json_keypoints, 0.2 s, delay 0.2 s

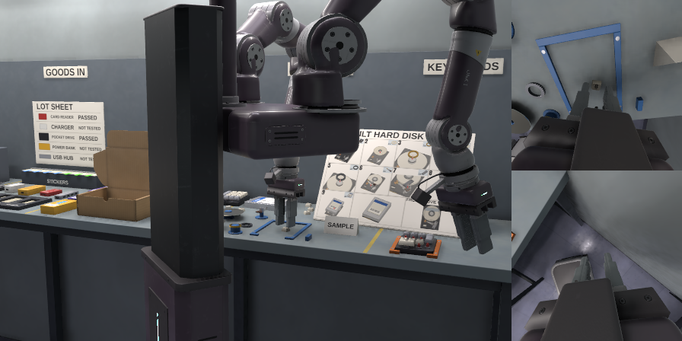R 339 -286 948, 30 -10 -95, -3 -99 10, 28. L 243 271 878, -1 -1 -100, 35 -94 0, 28. Base. Camera -491 -983 1245, 45 88 -15, 89 -46 0
{"right": {"points": [303.0, -274.3, 1062.3, 339.5, -262.5, 946.1, 338.1, -310.2, 950.7]}, "left": {"points": [244.3, 272.1, 998.2, 251.2, 248.7, 878.3, 234.4, 293.6, 878.2]}, "base": [0.0, 0.0, 0.000]}

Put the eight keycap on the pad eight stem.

{"right": {"points": [303.2, -274.5, 1062.2, 339.6, -262.4, 946.0, 338.3, -310.2, 950.5]}, "left": {"points": [244.0, 272.4, 988.5, 251.1, 249.0, 868.6, 233.5, 293.7, 868.5]}}
